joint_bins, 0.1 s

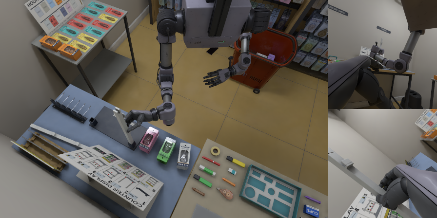R joints 8 1 98 -86 -73 163, 502 -432 230, 81 -59 1, -59 -81 4, 14, tips 15 32 124, 22 61 125, 5 61 125, -12 61 121, -31 61 109. L joints -60 14 138 100 -60 -55, 81 39 53, -16 -87 -46, -76 41 -50, 96, tips 15 12 123, 26 -105 124, 5 -106 125, -16 -106 122, -40 -102 103. Torso joints 429. Base. Camera 868 -267 1072, -48 1 -88, 4 100 -1

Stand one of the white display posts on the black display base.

128 128 127 128 128 129 0 128 128 128 128 128 128 128 128 128 128 128 128 128 128 128 128 128 128 128 128 128 255 128 128 128 128 128 128 128 128 128 128 128 128 128 128 128 128 128 128 128
